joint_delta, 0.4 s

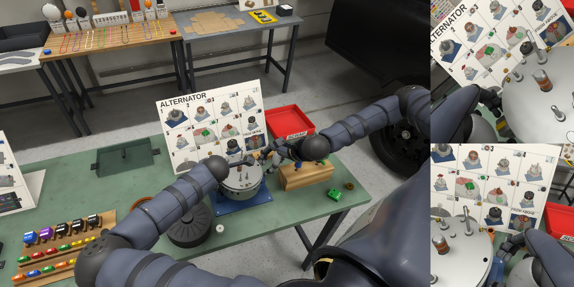R joints 56 52 -91 127 14 -71 126, 458 -133 119, 15 43 -89, 89 -46 -7, 36, tips 15 21 125, 23 72 125, 6 72 125, -10 40 66, -21 39 60. L joints 69 32 -94 106 34 -63 68, 522 43 116, -1 0 -100, -94 34 1, 42, tips 15 -18 124, 24 -75 125, 6 -75 125, -10 -40 66, -22 -39 60. Torso joints 838. Base. Camera 102 306 804, 58 -39 -71, -59 -80 -4

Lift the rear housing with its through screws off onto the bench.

R501480504492503487500501t500501500i500500500m500500500r500500500l500500500 L500497501501499496502487t500493500i500507500m500509500r500500499l500499500 B500500500
